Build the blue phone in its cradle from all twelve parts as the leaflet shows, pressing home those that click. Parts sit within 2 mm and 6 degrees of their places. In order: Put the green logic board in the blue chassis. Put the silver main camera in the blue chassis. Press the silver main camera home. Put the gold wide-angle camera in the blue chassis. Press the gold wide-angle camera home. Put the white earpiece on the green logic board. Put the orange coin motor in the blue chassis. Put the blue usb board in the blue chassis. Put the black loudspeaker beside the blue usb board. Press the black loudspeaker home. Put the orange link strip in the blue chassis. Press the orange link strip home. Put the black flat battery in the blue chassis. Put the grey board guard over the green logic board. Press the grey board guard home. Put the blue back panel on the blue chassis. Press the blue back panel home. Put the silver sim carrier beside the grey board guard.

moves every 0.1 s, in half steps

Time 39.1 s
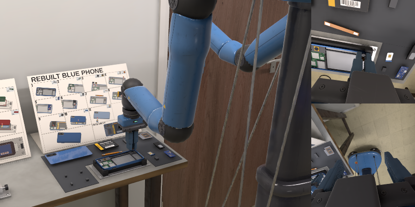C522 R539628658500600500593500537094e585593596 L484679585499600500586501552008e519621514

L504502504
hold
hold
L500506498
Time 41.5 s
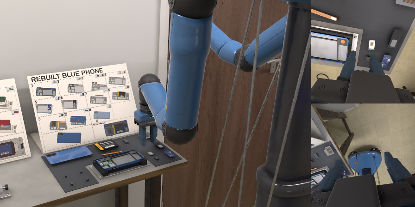C522 R539628658500600500593500537094e585593596 L501675588499600500586501552033e522621511

L589516512
L575528511
L556536508
L532536505
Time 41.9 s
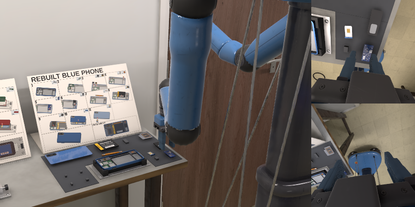C522 R539628658500600500593500537094e585593596 L518681591499600500586501552033e524622511

L512528501
L504514502
L502504500
L500500500
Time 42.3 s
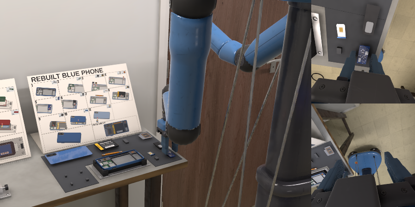C522 R539628658500600500593500537094e585593596 L519685591500600500586500552033e524621512

hold
hold
L500506500
L500510500
L500510500
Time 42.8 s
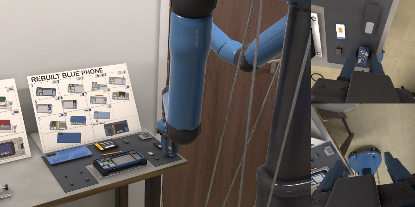C522 R539628658500600500593500537094e585593596 L519686591500600500586500552033e524621512

L500508500
L500504500
hold
L500500498500500500487
hold
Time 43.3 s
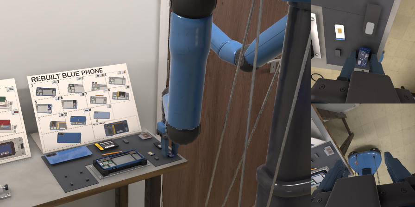C522 R539628658500600500593500537094e585593596 L519687591500600500586500552033e524621512

hold
hold
hold
L500500500500500500496
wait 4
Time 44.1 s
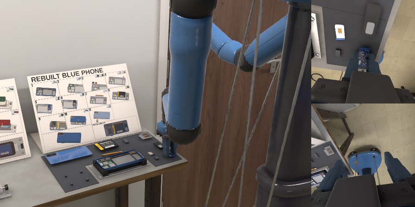C522 R539628658500600500593500537094e585593596 L519687591500600500585500552022e524621512

L500488500
L496474498
L486460493
L471452485
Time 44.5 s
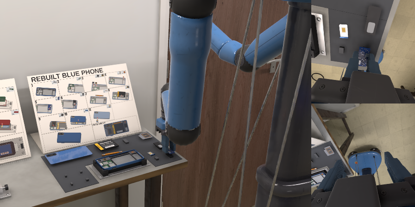C522 R539628658500600500593500537094e585593596 L518682591500600500585500552022e524622511

L449454476
L429466467
L420484461
L418498461
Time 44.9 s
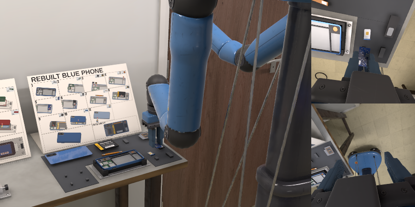C522 R539628658500600500593500537094e585593596 L504674584501600500586499552022e523622507

L428510465
L441518472
L461522482500502502500
L480520489
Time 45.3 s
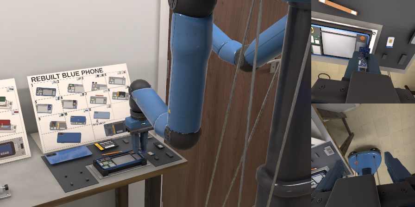C522 R539628658500600500593500537094e585593596 L491677578500600500586500552022e523622505

L490510496
L496502498
hold
L502500500
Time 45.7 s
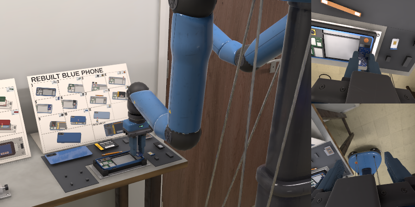C522 R539628658500600500593500537094e585593596 L489679577500600500586500551022e523622505

hold
L500506500
L500512500
L500510500
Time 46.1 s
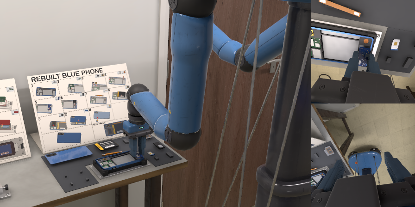C522 R539628658500600500593500537094e585593596 L489681577500600500586500551022e523622505

L500506500
hold
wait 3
L500498498500500500510
L500500500500500500508
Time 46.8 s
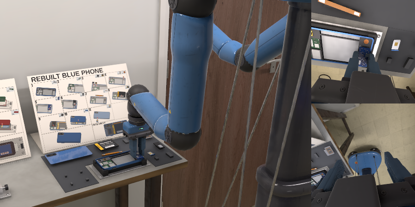C522 R539628658500600500593500537094e585593596 L489681577500600500586500551022e524622504

L500500500
hold
hold
hold
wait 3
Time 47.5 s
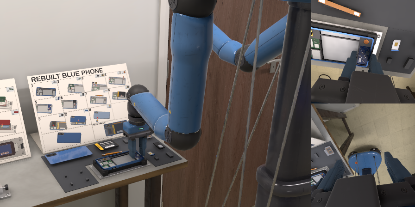C522 R539628658500600500593500537094e585593596 L489681577500600500586500551030e523622505

L504488504500500500503
L509478512
L519474529
L530474547
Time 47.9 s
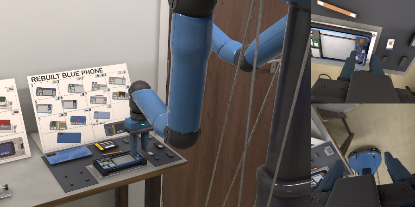C522 R539628658500600500593500537094e585593596 L491678579500600500586500551033e523622507

L543480562
L551490576
L553502580
L551514576
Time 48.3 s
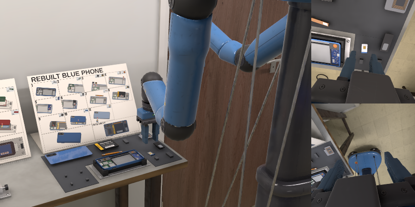C522 R539628658500600500593500537094e585593596 L500675594499600500586501551033e521620518

L543526564
L530534547
L517534527
L509528512
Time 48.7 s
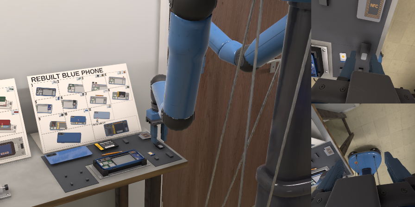C522 R539628658500600500593500537094e585593596 L509682607500600499586501551033e521618528

L502514504
hold
hold
L500500498
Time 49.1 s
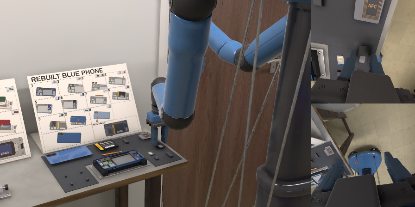C522 R539628658500600500593500537094e585593596 L509684607500600500586500551033e521618529

hold
L500500498
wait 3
L500504500500498500500
L500510500
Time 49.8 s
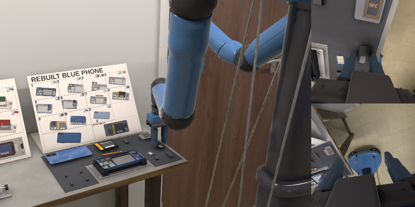C522 R539628658500600500593500537094e585593596 L509685607500600500585500552033e521618528

L500510500500498500500
L500508500
hold
hold
L500500500500500500487
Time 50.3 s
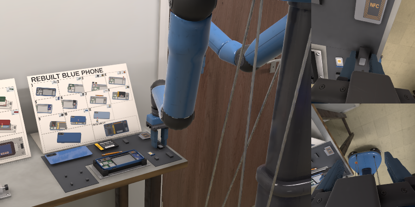C522 R539628658500600500593500537094e585593596 L509687607500600500585500552033e521618529

hold
hold
hold
L500498498500500500496
hold
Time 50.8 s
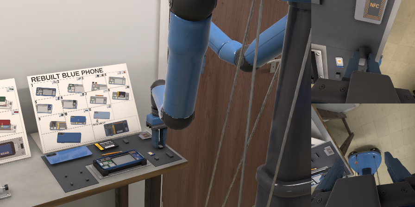C522 R539628658500600500593500537094e585593596 L509687607500600500585500552022e521618529

hold
L500500500
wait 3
L500486498
L498472494
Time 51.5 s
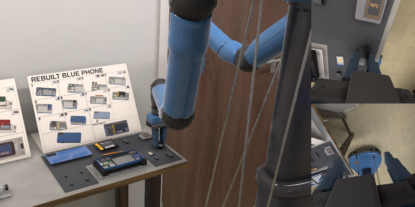C522 R539628658500600500593500537094e585593596 L509685607500600500585500552022e521618528

L489460482
L479452467
L464458445
L451470428
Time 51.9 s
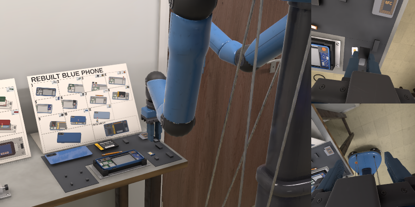C522 R539628658500600500593500537094e585593596 L503675598500600500585500552022e520620521

L446486418
L446500418
L453510428
L461518442
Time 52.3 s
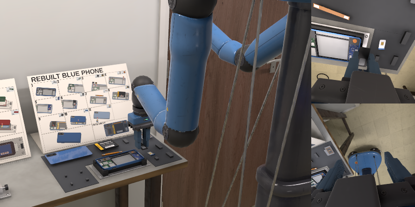C522 R539628657500600500593500537094e585593596 L492676581500600500585500553022e522622508

L474522461
L485518479
L494510490
L498504496
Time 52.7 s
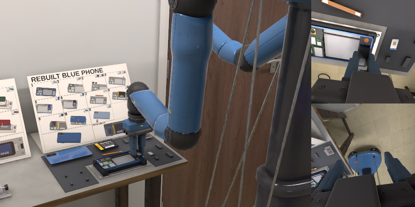C522 R539628658500600500593500537094e585593596 L489679577500600500585500552022e523622505

hold
hold
L500506500
L500512500
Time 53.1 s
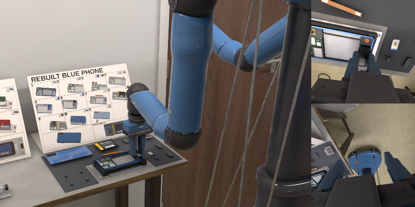C522 R539628658500600500593500537094e585593596 L489680577500600500585500552022e523622505

L500510500
L500504500
L500502500
hold
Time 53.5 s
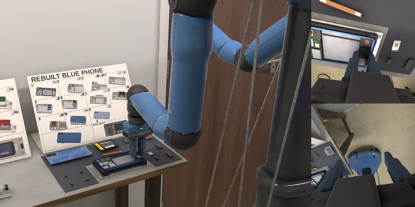C522 R539628658500600500593500537094e585593596 L489681577500600500585500552022e523622505

hold
L502500500
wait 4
L500498500500500500510
L500498500500500500508
hold
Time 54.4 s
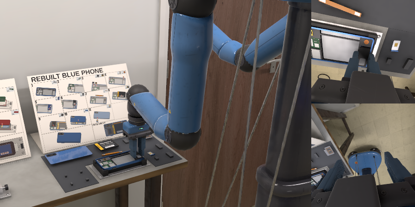C522 R539628658500600500593500537094e585593596 L489681577500600500585500552022e523622505

hold
hold
hold
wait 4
L500498500
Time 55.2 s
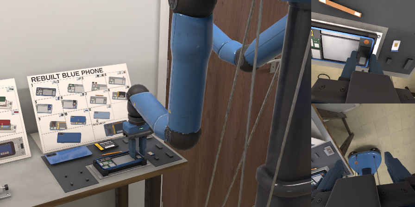C522 R539628658500600500593500537094e585593596 L489681577500600500585500552030e523622505

L498494498500500500470
hold
hold
L500500500
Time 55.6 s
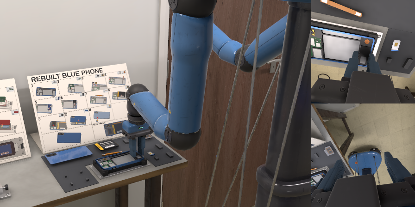C522 R539628658500600500593500537094e585593596 L489681577500600500585500553016e523622505

hold
hold
hold
L500504500
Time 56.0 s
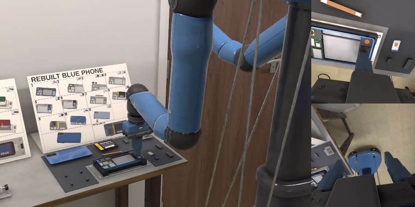C522 R539628658500600500593500537094e585593596 L489681577500600500585500552000e523622505

L500508500
L500510500
L500512500
L500520500
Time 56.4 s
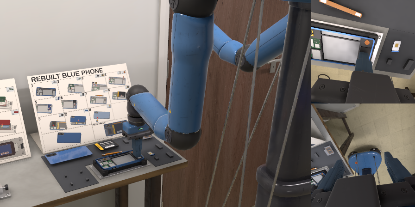C522 R540628657500600500593500537094e585592596 L489682577500600500585500553000e523622505

L500526500
L500526500
hold
hold
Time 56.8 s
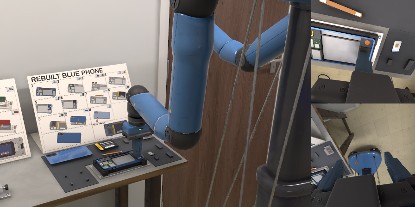C522 R540628657500600500593500537094e585592596 L489682577499600500585500553000e523622505

L500510500
L500494500500500498540
L496482502500500498540
L488474507500502500540
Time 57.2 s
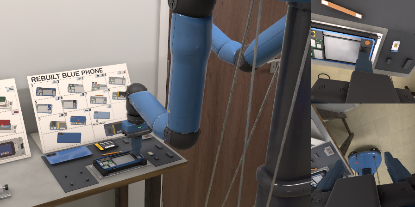C522 R539628658500600500593500537094e585593596 L488680578500600500585500552000e523622505

L471470513500506500540
L451472520500510500540
L429488533500514500540
L418504540500514500540
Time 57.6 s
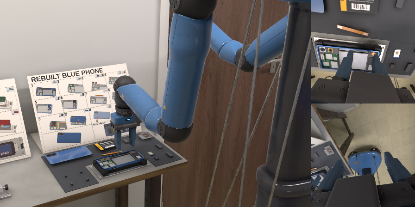C522 R540628657500600500593500537094e585593596 L476676583501600500589500545051e518621514

L427522535500512500540
L445536526500510502530
L471536513500506502500
L490526502
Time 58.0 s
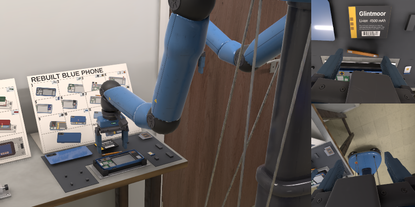C522 R539628658500600500593500537094e585593596 L465683588501600499592500539088e511619522

L500514498
hold
hold
hold
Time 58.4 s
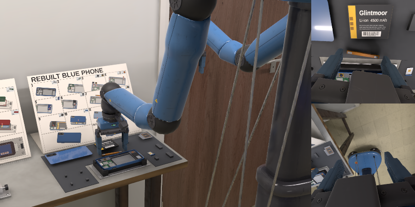C522 R539628658500600500593500537094e585593596 L465684588500600500592500539088e511619522

hold
L500500500
L500502500
L500508500
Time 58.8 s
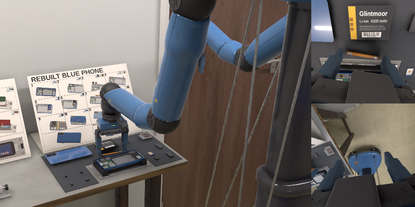C522 R539628658500600500593500537094e585593596 L465684588500600500592500539088e511619523

L500512500
L500510502
L500506502
L500502500
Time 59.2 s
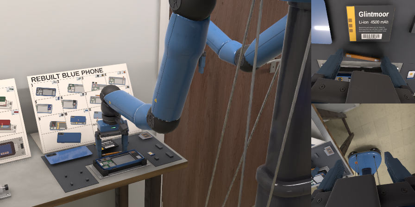C522 R539628658500600500593500537094e585593596 L465687588500600500592500539088e510619523

hold
L500498498500500500487
hold
L500500500
hold
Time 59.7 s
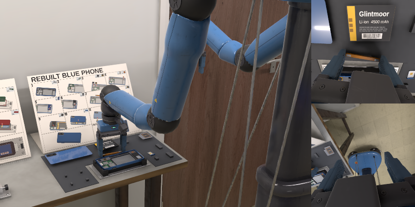C522 R539628658500600500593500537094e585593596 L465686588500600500592500539077e510619523

L500500500500500500496
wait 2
L502488500
L504474496
L509458488500496500500
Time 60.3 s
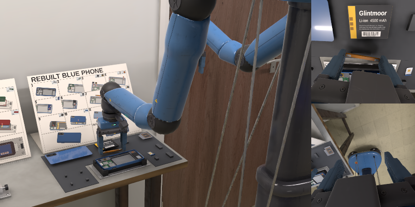C522 R539628658500600500593500537094e585593596 L466682587500600500592500540077e511619522

L517452477500490500500
L527466465500484500500
L532488457500482500500
L527508467500486500500
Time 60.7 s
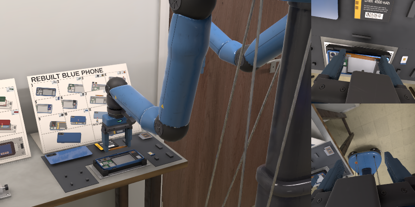C522 R539628658500600500593500537094e585593596 L471677580500600500587500550077e516621515

L515518481500492498500
L506512492500496498500
hold
hold
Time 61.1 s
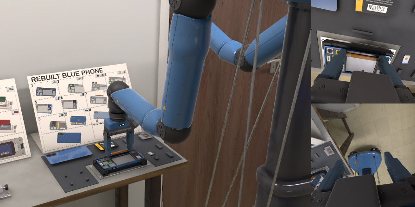C522 R539628658500600500593500537094e585593596 L473679578500600500585499552077e518621512

L500500500
hold
L500506500
L500512502
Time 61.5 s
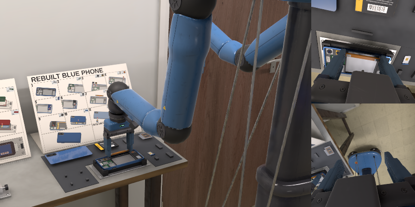C522 R539628658500600500593500537094e585593596 L473680578500600500585499552077e518621512

L500510502
L500506500
hold
hold
hold
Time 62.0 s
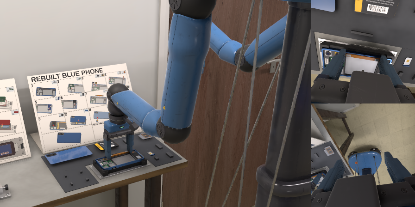C522 R539628658500600500593500537094e585593596 L473681579500600500585499552077e518621513

hold
L500500500500500500510
L500500500500500500508
hold
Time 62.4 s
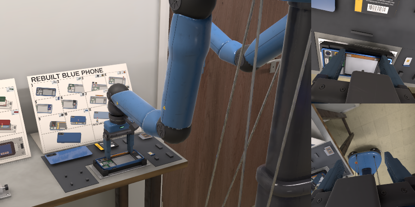C522 R539628658500600500593500537094e585593596 L473681579500600500585499552086e518621513

hold
hold
hold
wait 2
L506496490492500496500
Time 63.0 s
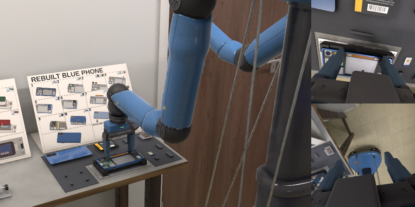C522 R539628658500600500593500537094e585593596 L473681578501600499585500552085e518621513

L511492482484500493460
L509494488488500493460
L504498496496500496460
hold
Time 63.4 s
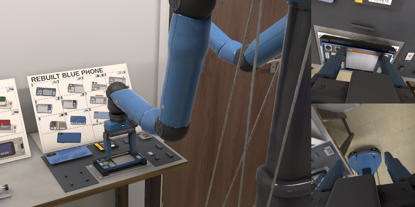C522 R539628658500600500593500537094e585593596 L474680576505600492585500552080e516621514

hold
L500500500500500500460
L500500500500500500472
hold
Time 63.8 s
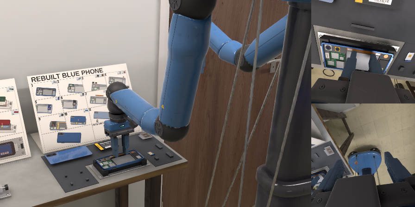C522 R539628658500600500593500537094e585593596 L474680576505600492585500552030e516621515

hold
hold
hold
L500506500
L500512500
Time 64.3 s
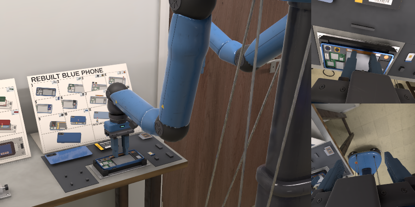C522 R539628658500600500593500537094e585593596 L474681576505600492585500552030e516621515

L500514500
L500514498
L500518498
L500522498
